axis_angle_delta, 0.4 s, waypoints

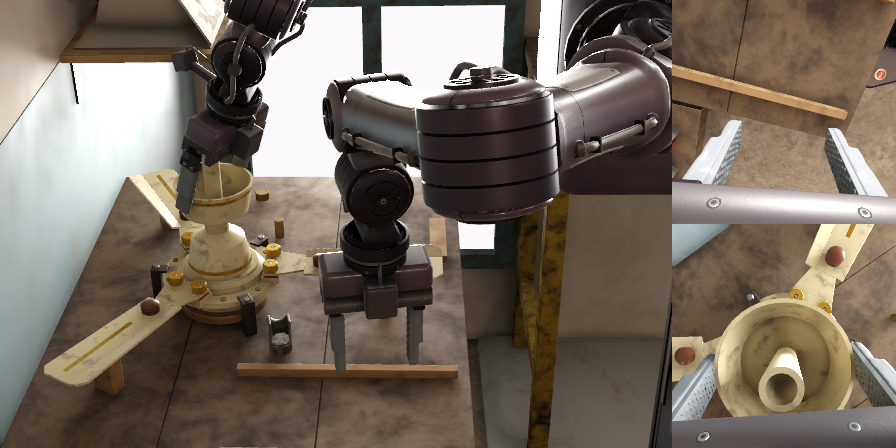R 544 -94 182, 29 -17 -94, -50 -87 0, 102. L 323 216 142, 0 0 -100, -98 -18 0, 67. Base. Camera 290 1168 861, 6 -86 -50, -100 -6 -3

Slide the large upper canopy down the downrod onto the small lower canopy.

right position: 0.0 0.0 -0.1; rotation: -0.24 0.97 -0.01 0.1; gripper: 11.0
left position: 0.0 -0.1 0.0; rotation: -0.76 -0.65 -0.04 0.4
base: 0.0 0.0 0.0
